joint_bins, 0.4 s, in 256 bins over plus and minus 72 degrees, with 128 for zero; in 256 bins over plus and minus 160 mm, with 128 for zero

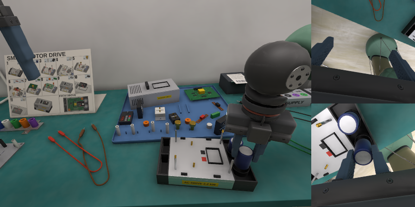R joints 127 30 -110 132 -65 70 -57, 490 0 942, -1 1 -100, -52 -85 0, 32. L joints 2 123 22 115 130 -95 33, 531 446 1183, 0 0 -100, 0 -100 0, 110. Torso joints 474. Camera 278 228 1251, 84 -10 -53, -16 -98 -7

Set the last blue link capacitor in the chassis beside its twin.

127 128 127 129 125 126 130 51 128 128 128 128 128 128 128 255 128
